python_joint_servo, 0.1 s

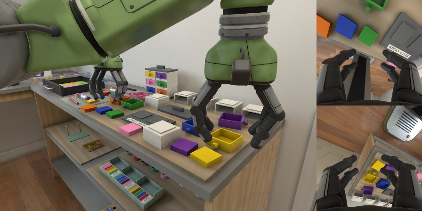R joints 35 -40 66 90 66 -147 -91, 344 -352 130, 11 5 -99, -46 89 0, 57, tips 18 -36 147, 18 36 146, -18 36 146, -18 -36 146. L joints -11 -34 72 69 125 149 -112, 382 112 96, -13 -7 -99, 44 -90 0, 62, tips 18 39 147, 18 -38 147, -18 -38 147, -18 38 147. Torso joints 736. Base. Camera 56 -479 275, 66 69 -32, 72 -70 -2
right.servo_j([0.619, -0.698, 1.153, 1.569, 1.157, -2.571, -1.582])
right.gripper.move(0.057)
right.move_thumb(0.018, -0.036, 0.147)
right.move_index(0.018, 0.036, 0.146)
right.move_middle(-0.018, 0.036, 0.146)
right.move_ring(-0.018, -0.036, 0.146)
left.servo_j([-0.198, -0.589, 1.250, 1.200, 2.178, 2.602, -1.952])
left.gripper.move(0.062)
left.move_thumb(0.018, 0.039, 0.147)
left.move_index(0.018, -0.038, 0.147)
left.move_middle(-0.018, -0.038, 0.147)
left.move_ring(-0.018, 0.038, 0.147)
torso.move(0.736)
base.move(0.000, 0.000, 0.000)

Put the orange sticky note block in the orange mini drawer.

right.servo_j([0.598, -0.690, 1.106, 1.585, 1.178, -2.528, -1.724])
right.move_index(0.018, 0.037, 0.146)
right.move_middle(-0.018, 0.037, 0.146)
right.move_ring(-0.018, -0.037, 0.146)
left.servo_j([-0.096, -0.603, 1.281, 1.159, 2.194, 2.622, -1.920])
left.move_index(0.018, -0.039, 0.147)
left.move_middle(-0.018, -0.039, 0.147)
left.move_ring(-0.018, 0.039, 0.147)
